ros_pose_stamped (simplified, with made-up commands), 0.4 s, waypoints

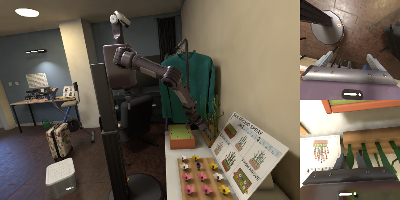R 598 -226 96, 58 -13 -80, 22 98 0, 36. L 46 365 210, 0 0 -100, 0 100 0, 110. Base. Camera 101 -1103 614, 11 97 -24, 99 -14 -10
right_pose: {position: {x: 0.5980, y: -0.2258, z: 0.0959}, orientation: {x: 0.104, y: 0.943, z: -0.035, w: 0.314}}
right_gripper: {position: 0.0361}
left_pose: {position: {x: 0.0462, y: 0.3646, z: 0.2096}, orientation: {x: 0.000, y: -1.000, z: 0.001, w: 0.001}}
left_gripper: {position: 0.1100}
base: {forward: 0.0000, left: 0.0000, turn_left: 0.000}

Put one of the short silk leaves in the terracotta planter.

right_pose: {position: {x: 0.5985, y: -0.2260, z: 0.0961}, orientation: {x: 0.105, y: 0.943, z: -0.032, w: 0.315}}
right_gripper: {position: 0.0001}
left_pose: {position: {x: 0.0464, y: 0.3644, z: 0.2096}, orientation: {x: 0.000, y: -1.000, z: 0.001, w: 0.001}}
base: {forward: 0.0000, left: 0.0001, turn_left: 0.000}
